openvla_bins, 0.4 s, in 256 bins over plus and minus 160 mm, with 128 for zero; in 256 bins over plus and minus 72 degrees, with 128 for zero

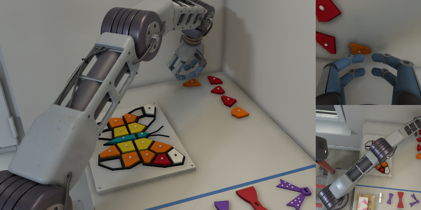R 91 -104 1359, -11 66 74, -88 27 -38, 14, tips 18 -15 130, 18 15 131, -18 15 130, -18 -15 130. Base. Camera 1468, -5 -85 -52

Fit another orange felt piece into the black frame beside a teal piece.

136 128 138 128 128 128 28 128 128 128 128 128 128 128 128 128 128 128 128 128 128 128
